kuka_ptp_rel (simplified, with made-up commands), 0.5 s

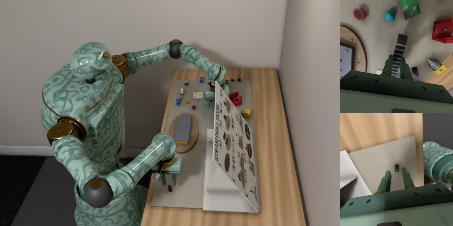R joints 104 44 -95 114 -123 104 -63, 468 -180 65, 0 -1 -100, -98 -18 0, 29. L joints 100 50 -90 90 123 -107 2, 560 300 64, 0 0 -100, 95 31 0, 19. Torso joints 233. Base. Camera 835 -980 1152, -29 71 -64, 95 30 -10

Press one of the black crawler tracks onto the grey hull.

R: PTP_REL {A1 -0.02, A2 -0.01, A3 -0.01, A4 -0.07, A5 0.01, A6 -0.02, A7 -0.06}
R: GRIP(30.0)
L: PTP_REL {A1 4.45, A2 -1.97, A3 -2.02, A4 18.64, A5 3.47, A6 -0.63, A7 16.00}
L: GRIP(0.0)
